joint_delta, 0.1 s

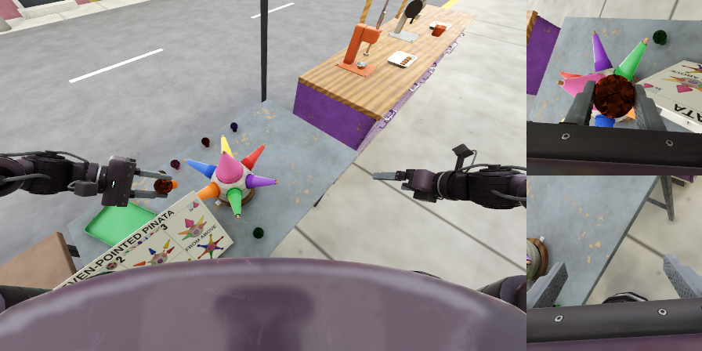R joints 74 115 -89 127 -39 6 115, 397 -400 1089, 54 26 -80, -10 -92 -37, 110. L joints 86 108 -93 127 -49 37 -7, 356 269 1138, 21 -75 -62, -72 31 -62, 41. Torso joints 860. Base. Head 0 57. Camera 121 -1 1558, 54 0 -84, 0 -100 0

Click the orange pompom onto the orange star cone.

R500499501500498500501500 L460475452390506575263494 B500500500
